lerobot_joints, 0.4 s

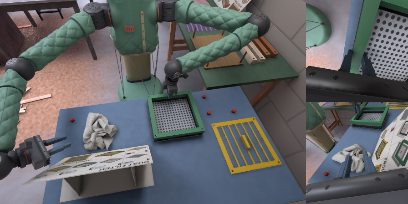R joints 86 46 -78 61 143 -108 -93, 877 -368 202, -45 74 -50, 85 52 0, 30. L joints 103 46 -106 125 92 -79 167, 618 137 55, 1 0 -100, 100 -1 1, 24. Torso joints 527. Base. Camera 1159 -60 833, -54 10 -83, 17 99 0
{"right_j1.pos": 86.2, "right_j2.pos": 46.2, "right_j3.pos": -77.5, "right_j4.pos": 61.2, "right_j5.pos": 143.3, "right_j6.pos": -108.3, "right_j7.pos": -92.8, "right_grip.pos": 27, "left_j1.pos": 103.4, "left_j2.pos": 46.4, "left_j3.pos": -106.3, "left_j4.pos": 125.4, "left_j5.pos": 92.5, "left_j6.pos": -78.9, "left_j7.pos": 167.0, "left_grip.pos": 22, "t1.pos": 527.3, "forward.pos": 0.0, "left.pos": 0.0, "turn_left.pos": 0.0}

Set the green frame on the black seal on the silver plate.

{"right_j1.pos": 86.3, "right_j2.pos": 46.2, "right_j3.pos": -77.5, "right_j4.pos": 61.3, "right_j5.pos": 143.4, "right_j6.pos": -108.3, "right_j7.pos": -92.8, "right_grip.pos": 27, "left_j1.pos": 103.1, "left_j2.pos": 46.1, "left_j3.pos": -108.0, "left_j4.pos": 125.7, "left_j5.pos": 90.3, "left_j6.pos": -77.2, "left_j7.pos": 167.8, "left_grip.pos": 0, "t1.pos": 526.9, "forward.pos": 0.0, "left.pos": 0.0, "turn_left.pos": 0.0}
